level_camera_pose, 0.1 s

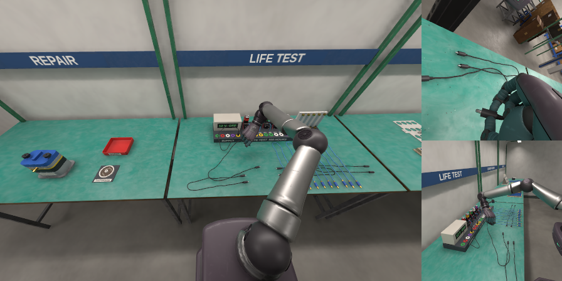R 223 660 567, -18 98 8, -53 -3 -85, 2, tips 18 34 106, 19 56 108, 7 45 63, -10 43 56, -22 42 50. Base. Camera 784, 0 74 67, 100 0 0
R556665392482598508447497415002t500500500i500500500m500500500r500500500l500500500 B500500500

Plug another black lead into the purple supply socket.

R553665395474595519435497424000t500506497i502492496m500499500
